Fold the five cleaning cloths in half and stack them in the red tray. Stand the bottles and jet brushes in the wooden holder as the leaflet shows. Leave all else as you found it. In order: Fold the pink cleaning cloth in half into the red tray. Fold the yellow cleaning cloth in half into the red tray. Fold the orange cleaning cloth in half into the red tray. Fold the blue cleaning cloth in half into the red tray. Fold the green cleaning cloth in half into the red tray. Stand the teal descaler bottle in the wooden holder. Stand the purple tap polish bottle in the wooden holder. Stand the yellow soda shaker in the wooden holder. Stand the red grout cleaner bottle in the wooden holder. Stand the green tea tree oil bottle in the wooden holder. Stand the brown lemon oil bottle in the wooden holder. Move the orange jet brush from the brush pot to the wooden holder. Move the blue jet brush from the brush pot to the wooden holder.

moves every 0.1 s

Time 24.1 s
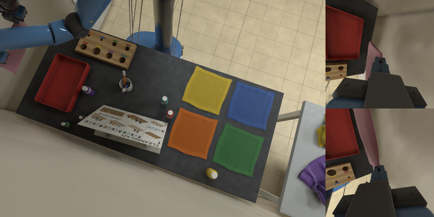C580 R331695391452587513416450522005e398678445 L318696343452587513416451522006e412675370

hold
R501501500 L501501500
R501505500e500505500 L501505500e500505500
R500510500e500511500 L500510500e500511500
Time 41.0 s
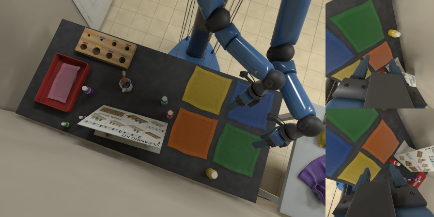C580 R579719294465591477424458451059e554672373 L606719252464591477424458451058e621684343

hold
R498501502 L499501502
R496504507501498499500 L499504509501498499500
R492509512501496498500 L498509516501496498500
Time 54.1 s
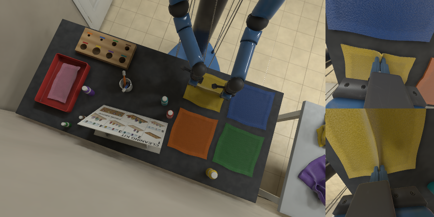C580 R546789344500600499460500408006e519707416 L591790324500600500460500408006e614708397

R500473501500500501500 L500473500499500501500
R500469500499500501500 L500468501498500501500
R500465499498500501500 L500464500498500501500
R499462499497500502500 L500462499497500501500
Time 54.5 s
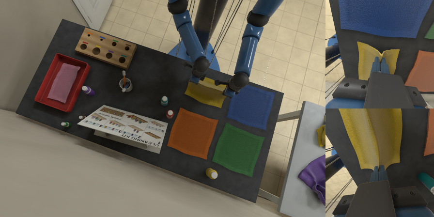C580 R546776344499600498460497409005e517707419 L591775324499600497460497408006e615709401

R499461498495500503500 L500462497495500502500
R499461496493500503500 L499461496493501503500
R499461493491500504500 L498461493491501504500
R499461490490501505500 L498461489490500504490
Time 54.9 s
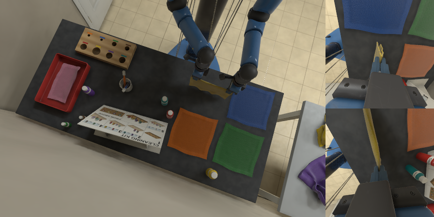C580 R545758342494599487460486409005e517708422 L591758322494599487459485410006e617709406

R498462487489501505500 L498462486489501505500
R498463484488501505500 L497463483488501505500
R498464482488502506500 L497464479488501505500
R498466480489502506500 L497466476489502505500
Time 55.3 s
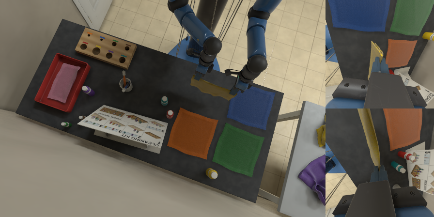C580 R544741335486594470460467414005e518708421 L590741314486594470460467414005e617709406

R498468479491503505500 L496468474491504505500
R499470478492504503500 L495470471493505504500
R499473477494505503500 L495473470494505503500
R499475477496506503500 L495475469495505502500
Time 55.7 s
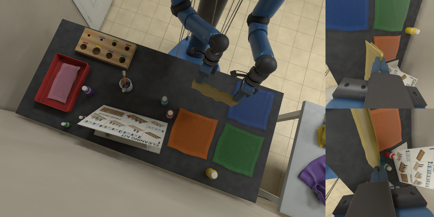C580 R544728326478589461458455421005e522706414 L587727302478589461457455422005e615708396

R500476477497506502500 L495476468497506501500
R500477477498506501500 L494477468498506501500
R500478477498507501500 L494478467498506501500
R500480477499507501500 L494479467499507501500
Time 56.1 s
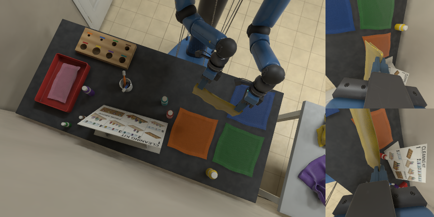C580 R543717315472588460451452427005e528702402 L585717287473588460451452427005e612705380

R500481476499507500500 L494480467499508500500
R501481476499507500500 L493481466499507500500
R501481476499507500500 L493482466499507501500
R501482476499508500500 L493482466499508501500
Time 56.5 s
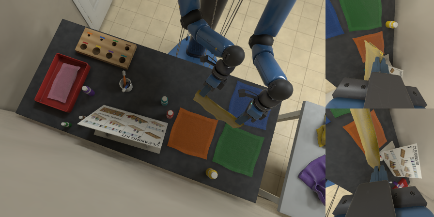C580 R543710306468587462445451433005e532696390 L582710274468587462445451433005e610698362

R501483476499508500500 L493482466499508500500
R502483475500508500500 L492482466499508500500
R502483475500508500500 L492483466499507500500
R502483476499508500500 L492484466499507500500
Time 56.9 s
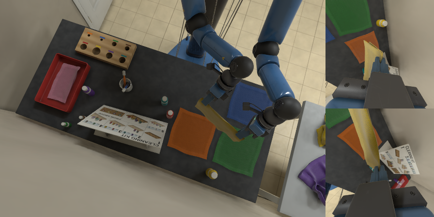C580 R544702294464587467437451440005e537686378 L578702259464587466437450440005e609687347

R502485477499507500500 L493486468500508500500
R502487479500506500500 L493487471500507500500
R502489482500506500500 L494488476499506500500
R502491485499505500500 L495490480499505500500
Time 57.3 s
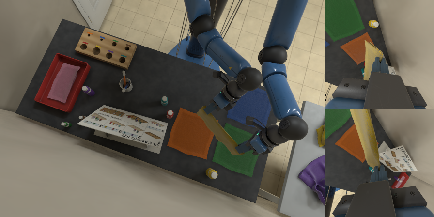C580 R545696283460587471430450448005e540676368 L574696243460587471430450448005e607675334

R501493489499504500500 L496492485499504500500
R501494492500503500500 L497494489500503500500
R501496496 L498496494
hold
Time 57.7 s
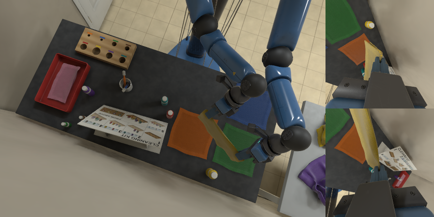C580 R545693279458587473428450451005e541671364 L573693238458587473428450451005e607668329

hold
hold
hold
hold
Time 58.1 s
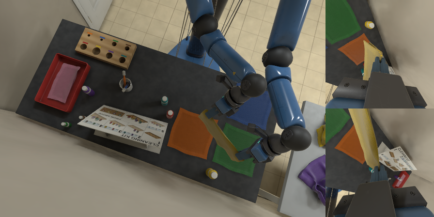C580 R545693279459587472428450451005e541671364 L573693238458587472428450451005e607668329

hold
hold
B501499498
B503494492
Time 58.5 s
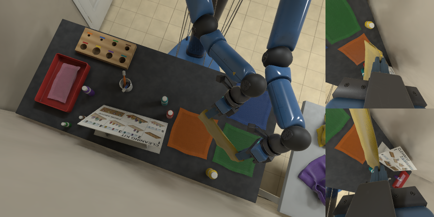C580 R545693279458587473428450451005e540671364 L572693238458587473428450451005e606668329

B506487482
R497500500 B510479471
B514472461
B517465452
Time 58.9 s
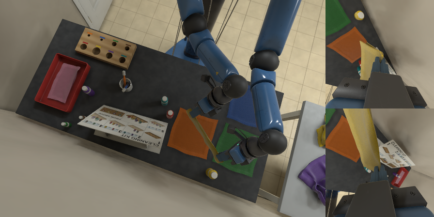C580 R529693280456586475426450456005e525671365 L554693237456586475426450456005e588668325

B519460445
B521455438
B522451433
B523448428
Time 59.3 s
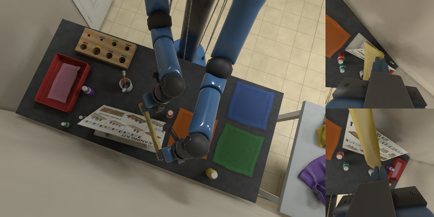C580 R472694288453587485418450472005e490671372 L487694241452587485418450473005e544668320

B523446425
B524445423
B524444422
B524445423
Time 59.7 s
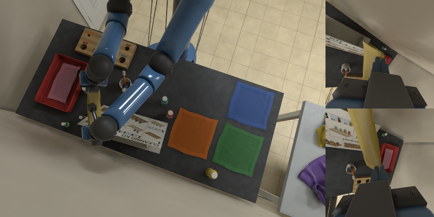C580 R420694309451587495414450490005e451671390 L425694260451587495414450490005e491668327

B524446426
B523449430
B521453434
B519458440
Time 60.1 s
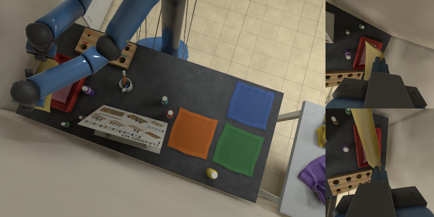C580 R368694344451587506414451510005e418671415 L362694295451587506414451510005e443668344

B518463448
B515469456
B512476465
B509483475
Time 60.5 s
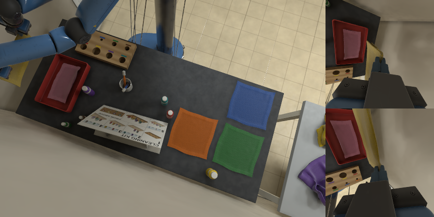C580 R337694377453587514416451524005e400671434 L323693329453587514416451524005e415668361

B506490485
hold
hold
hold
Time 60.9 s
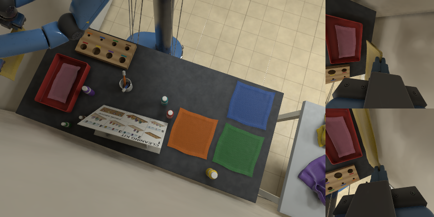C580 R333693382453587515417450526005e397671437 L317693335453587516417450526005e411668364

hold
hold
hold
B500500500
